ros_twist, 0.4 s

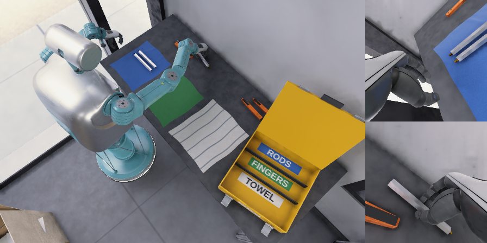R 732 -174 16, 6 -2 -100, 93 -35 6, 18, tips 15 30 125, 21 63 126, 5 62 125. L 434 268 84, 0 1 -100, -100 9 0, 36, tips 15 -21 124, 21 -72 125, 4 -72 125. Base. Camera -86 -770 1339, 27 28 -92, 64 -77 -4

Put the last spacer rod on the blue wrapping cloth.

right_twist: {linear: {x: -0.001, y: 0.001, z: -0.002}, angular: {x: 0.00, y: 0.00, z: 0.00}}
right_gripper: {position: 0.000}
right_thumb: {thumb_x: 0.002, thumb_y: 0.034, thumb_z: -0.012}
right_index: {index_x: -0.002, index_y: -0.029, index_z: -0.008}
right_middle: {middle_x: 0.000, middle_y: -0.003, middle_z: -0.003}
left_twist: {linear: {x: 0.000, y: 0.000, z: 0.000}, angular: {x: 0.00, y: 0.00, z: 0.00}}
left_gripper: {position: 0.036}
left_thumb: {thumb_x: 0.000, thumb_y: 0.000, thumb_z: 0.000}
left_index: {index_x: 0.000, index_y: 0.000, index_z: 0.000}
left_middle: {middle_x: 0.000, middle_y: 0.000, middle_z: 0.000}
cmd_vel: {linear: {x: 0.000, y: 0.000}, angular: {z: 0.000}}
